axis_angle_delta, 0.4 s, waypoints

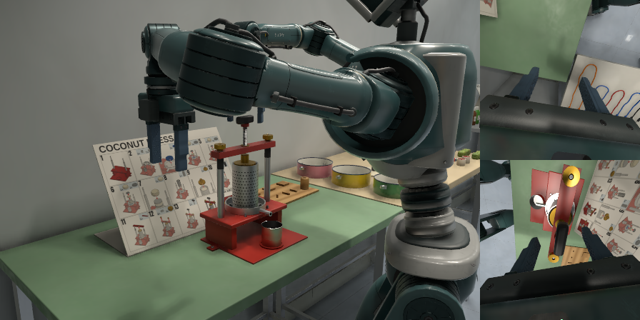R 413 -74 332, 0 0 -100, 100 7 0, 72. L 400 300 302, 0 0 -100, -94 35 0, 70. Base. Camera -38 929 485, 41 -88 -24, -91 -42 0

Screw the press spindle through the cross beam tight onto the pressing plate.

right position: 0.0 0.0 0.0; rotation: 0.00 0.00 1.00 48.8; gripper: 6.8
left position: 0.0 0.0 0.0
base: 0.0 0.0 0.0
